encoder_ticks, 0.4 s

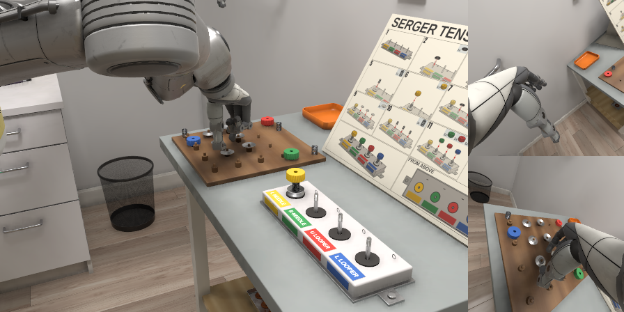R joints 94 59 -99 129 56 -39 55, 561 -47 856, 0 0 -100, 62 79 0, 21, tips 15 25 123, 17 76 124, 7 47 80, -11 43 71. L joints 62 77 -23 123 79 -98 55, 584 339 1087, 0 0 -100, -100 0 0, 104, tips 9 10 133, 25 -112 135, 6 -113 135, -11 -113 131. Torso joints 572. Base. Camera 381 -900 1222, 20 89 -41, 97 -24 -4
3116,2723,919,3513,2687,1606,2678,21,15,25,123,17,76,124,7,47,80,-11,43,71,2754,2926,1784,3449,2942,934,2673,104,9,10,133,25,-112,135,6,-113,135,-11,-113,131,572,0,0,2048

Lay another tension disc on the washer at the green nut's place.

3095,2720,918,3511,2662,1606,2684,19,15,26,123,17,75,124,7,47,79,-11,43,71,2754,2926,1783,3449,2942,934,2673,104,9,10,133,25,-112,135,6,-113,135,-11,-113,131,572,0,0,2048
